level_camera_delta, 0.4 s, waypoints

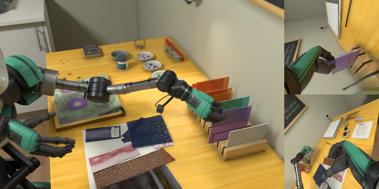R -237 541 620, 72 30 62, 57 25 -78, 96, tips 15 -12 123, 21 106 124, 4 106 125, -13 107 122, -28 104 102. L 255 647 794, 83 51 23, -27 1 96, 0, tips 15 -40 124, 24 -52 125, 5 -51 125, -10 -42 56, -22 -42 51. Camera 816, -1 57 82, 100 2 0

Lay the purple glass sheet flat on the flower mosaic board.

R500500500 L388482471500500500501t503472487i496512495m500514492r500499500l500500500
